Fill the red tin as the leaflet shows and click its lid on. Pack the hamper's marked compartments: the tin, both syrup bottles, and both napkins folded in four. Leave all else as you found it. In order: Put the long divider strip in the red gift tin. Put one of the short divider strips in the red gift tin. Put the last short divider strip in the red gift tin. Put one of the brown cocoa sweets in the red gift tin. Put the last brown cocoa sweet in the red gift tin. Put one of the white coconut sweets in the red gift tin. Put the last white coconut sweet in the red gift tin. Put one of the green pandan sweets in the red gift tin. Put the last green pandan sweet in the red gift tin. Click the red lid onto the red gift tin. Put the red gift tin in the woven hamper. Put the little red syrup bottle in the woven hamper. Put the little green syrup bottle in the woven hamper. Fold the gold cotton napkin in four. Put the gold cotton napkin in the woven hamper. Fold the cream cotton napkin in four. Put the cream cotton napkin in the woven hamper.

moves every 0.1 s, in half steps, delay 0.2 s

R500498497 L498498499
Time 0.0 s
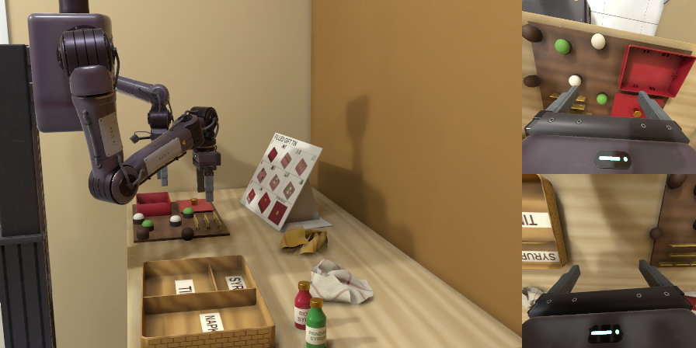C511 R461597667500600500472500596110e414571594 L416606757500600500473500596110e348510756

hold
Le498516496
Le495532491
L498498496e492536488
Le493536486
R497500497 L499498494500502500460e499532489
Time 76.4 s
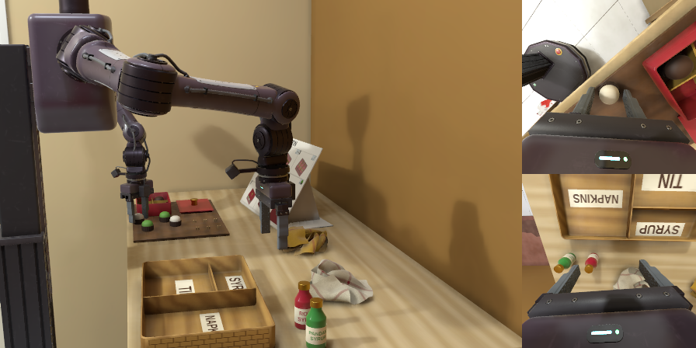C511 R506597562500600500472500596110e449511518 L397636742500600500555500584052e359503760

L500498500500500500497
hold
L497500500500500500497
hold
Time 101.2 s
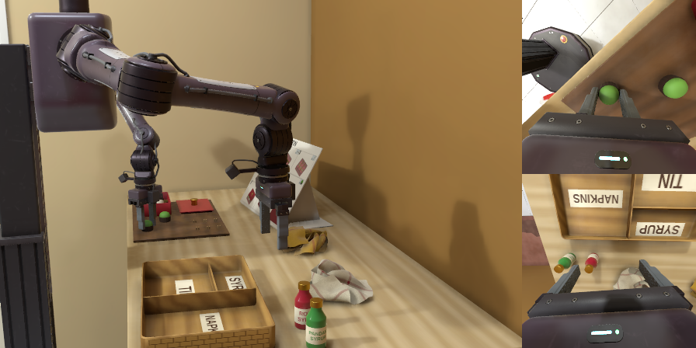C511 R506597561500600500472500596110e449511518 L408635722500600500555500584039e371511761

hold
L499486502
L499468502
L497452500
L497440500
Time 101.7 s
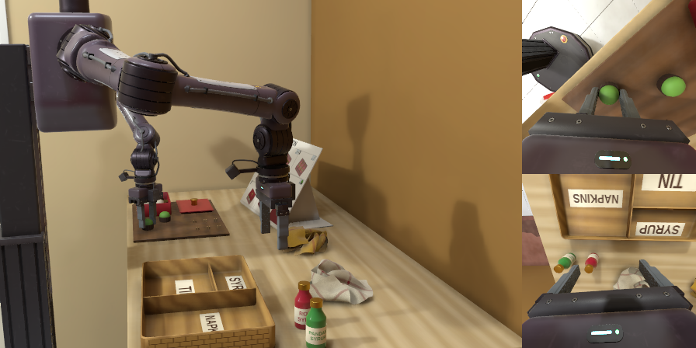C511 R506597562500600500472500596110e449511518 L408632722500600500555500584039e369510761

L495438512
L493444528
L486464551
L483486574
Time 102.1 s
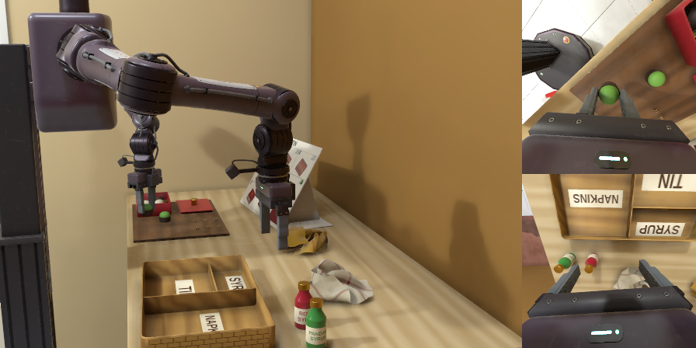C511 R506597561500600500472500596110e449511518 L408619724501600500555500584039e361502760

L481498586
L480500587
L480500584e471488491
L481498583e478494492
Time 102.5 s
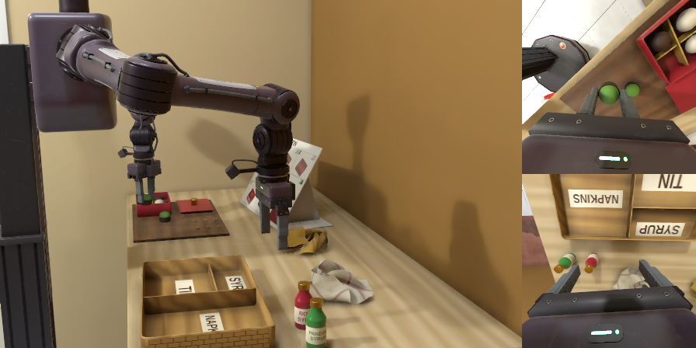C511 R506597562500600500472500596110e449511518 L404618740500600500555500584039e354497759

L481498583e488494495
L481498586e494494498
L481500586e496500499
L480500584
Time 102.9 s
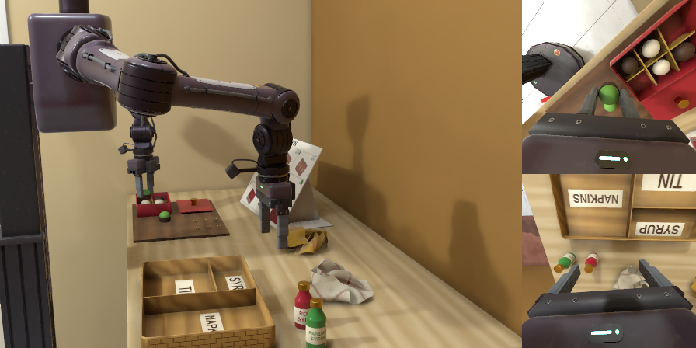C511 R506596562500600500472500596110e449511518 L401618758500600499555500584039e348495757

L480498584
L481498583
L482498584
L482500581
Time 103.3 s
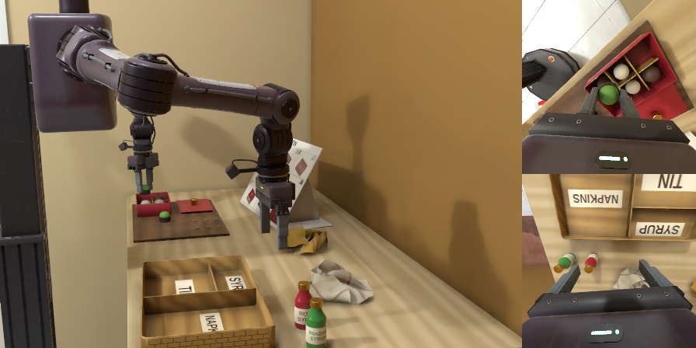C511 R506597562500600500472500596110e449511518 L397618777500600499555500584039e348495757

L484508573
L487514557
L493518531
L496518507
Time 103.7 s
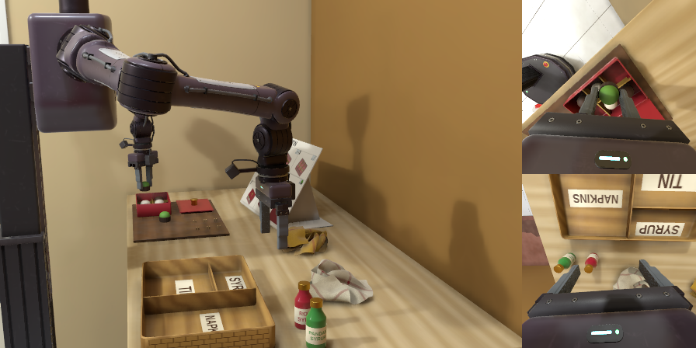C511 R506596562500600500472500596110e449511518 L393619794500600499555500584039e352497758

L498510499
hold
hold
L497498497
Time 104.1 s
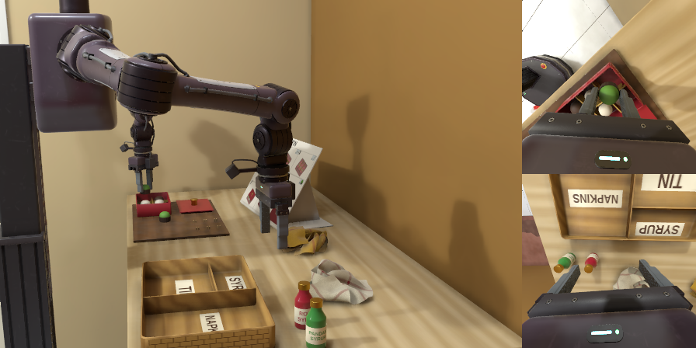C511 R506596562500600500472500596110e449511518 L393622797500600500555500584039e356499759

hold
hold
hold
L497498497
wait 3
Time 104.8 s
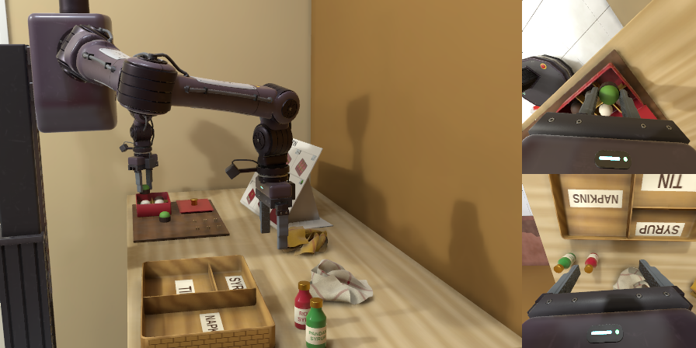C511 R506597562500600500472500596110e449511518 L392622797500600500555500584039e355499759

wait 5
L500502497
L500510497
L498516499
L498520499
L500522497
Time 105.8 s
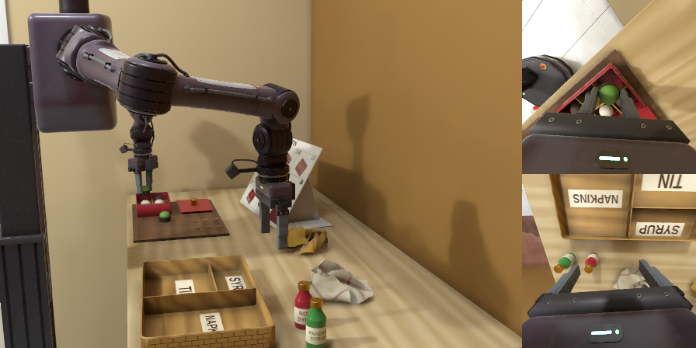C511 R506597562500600500472500596110e449511518 L392625797500600500555500584039e357500760

L500522497
L500518497
L501512498
L498506499
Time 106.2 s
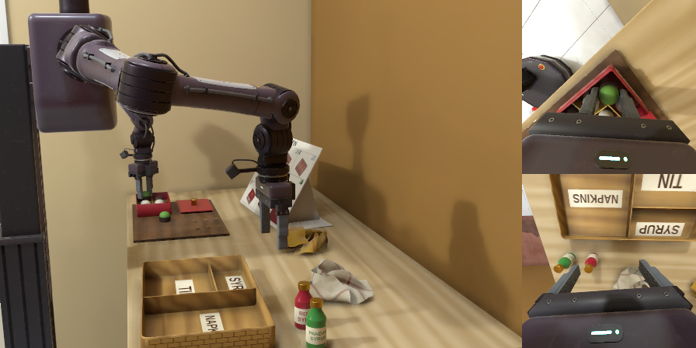C511 R506597562500600500472500596110e449511518 L393630797500600500555500584039e360502760

hold
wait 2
L498498499500500500505
hold
hold
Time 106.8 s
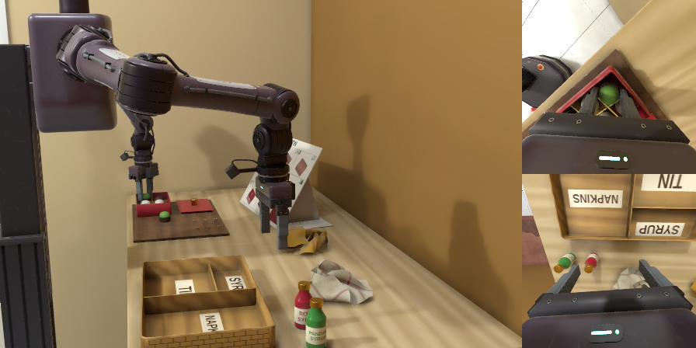C511 R506597562500600500472500596110e449511518 L393631797500600500555500584039e361503760

hold
hold
hold
hold
hold
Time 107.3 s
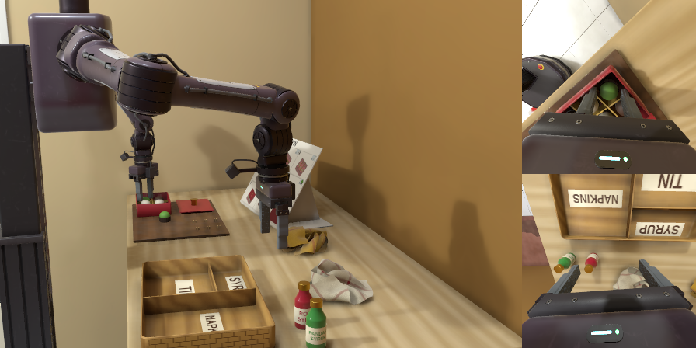C511 R506597562500600500472500596110e449511518 L393631797500600500555500584044e361503760

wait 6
L498486499
L500472497500500500514
L500456497
L502446491
L518460463
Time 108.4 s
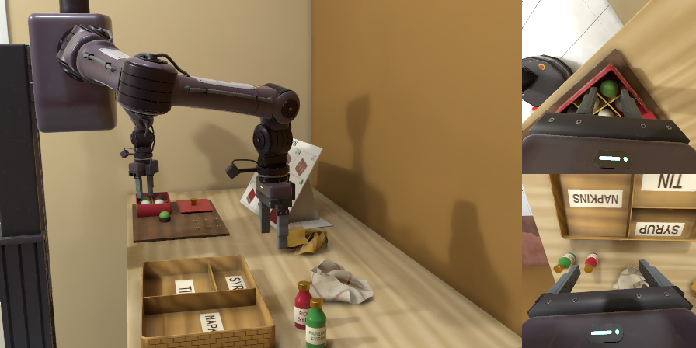C511 R506597562500600500472500596110e449511518 L393625797500600500555500584045e357500760

L533482431
L542494418
L542498415
L542500415500500500500
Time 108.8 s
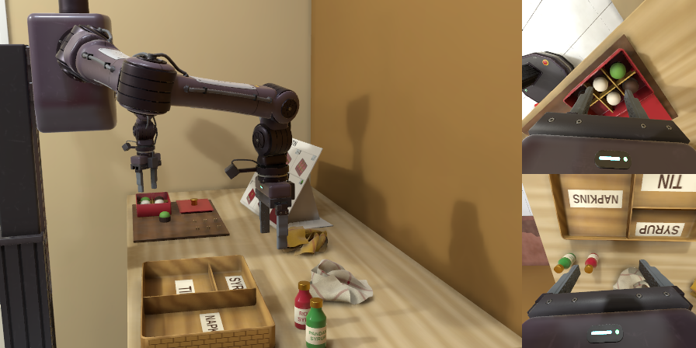C511 R506597562500600500472500596110e449511518 L399620784500600500555500584058e353497759

L540502417
L540502417
L540500417
L540500417
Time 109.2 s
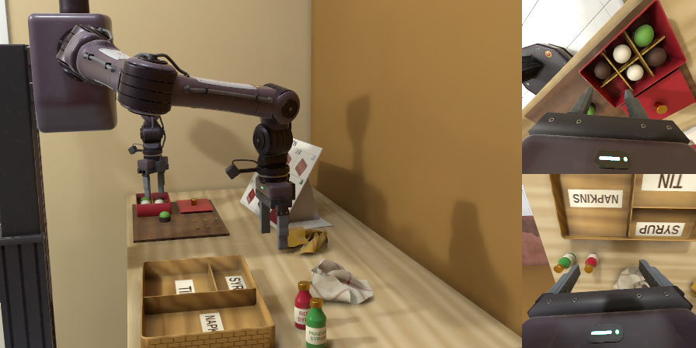C511 R506597562500600500472500596110e449511518 L407620768500600500555500584058e355498759

L539504421
L530518439
L517532460
L507534479e532516505
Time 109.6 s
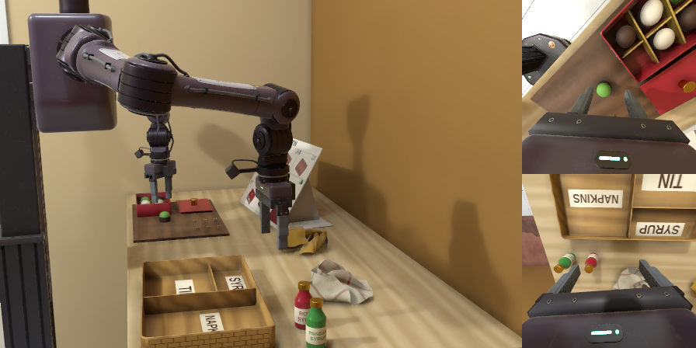C511 R506597562500600500472500596110e449511518 L416621751500600500555500584058e360501760

L502526494
L500512503
L496504499
hold
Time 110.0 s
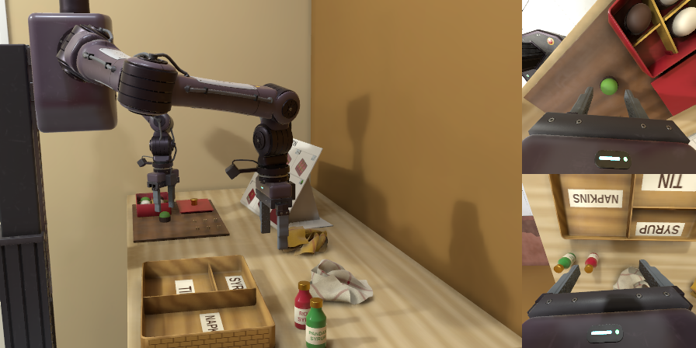C511 R506597562500600500472500596110e449511518 L418628748500600500555500584058e367505761

hold
hold
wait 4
L497508500
L497518500
